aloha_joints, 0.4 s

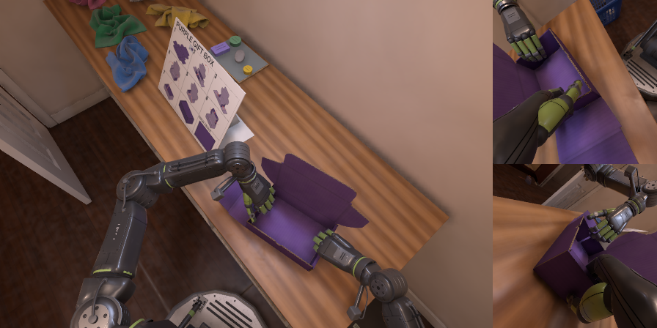R joints 78 54 -79 102 112 -49 -60, 492 -123 792, 30 20 -93, -4 98 19, 3, tips 16 41 121, 19 59 125, 4 60 124, -13 60 121, -28 62 110. L joints 79 35 -63 89 92 -95 -39, 487 148 826, 3 30 -95, 1 95 31, 0, tips 65 -96 79, 23 -80 105, 5 -84 111, -13 -78 106, -32 -68 91. Torso joints 227. Base. Camera 233 -17 1666, 38 25 -89, 56 -83 0
[1.387, 0.613, -1.100, 1.551, 1.608, -1.656, -0.675, 0.00, 0.065, -0.096, 0.079, 0.023, -0.080, 0.105, 0.005, -0.084, 0.111, -0.013, -0.078, 0.106, -0.032, -0.068, 0.091, 1.363, 0.938, -1.378, 1.772, 1.948, -0.851, -1.044, 0.03, 0.016, 0.041, 0.121, 0.019, 0.059, 0.125, 0.004, 0.060, 0.124, -0.013, 0.060, 0.121, -0.028, 0.062, 0.110, 0.227, 0.000, 0.000, 0.000]

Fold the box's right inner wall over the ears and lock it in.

[1.381, 0.603, -1.126, 1.542, 1.589, -1.669, -0.673, 0.00, 0.064, -0.096, 0.079, 0.025, -0.083, 0.107, 0.004, -0.085, 0.111, -0.016, -0.082, 0.108, -0.032, -0.068, 0.091, 1.348, 0.945, -1.364, 1.771, 1.962, -0.828, -1.073, 0.00, 0.019, 0.069, 0.106, 0.020, 0.038, 0.115, 0.005, 0.052, 0.120, -0.012, 0.054, 0.119, -0.027, 0.059, 0.109, 0.226, 0.000, 0.000, 0.000]
